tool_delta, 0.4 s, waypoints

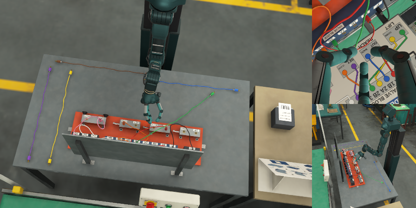R 87 1727 627, 15 53 -84, 40 -81 -44, 30, tips 0 -24 152, 20 12 153, -20 12 153. Base. Camera 1927, 6 92 38, 100 -6 0

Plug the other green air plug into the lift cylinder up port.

R562494483493507551501i500500500m500500500 B500500500
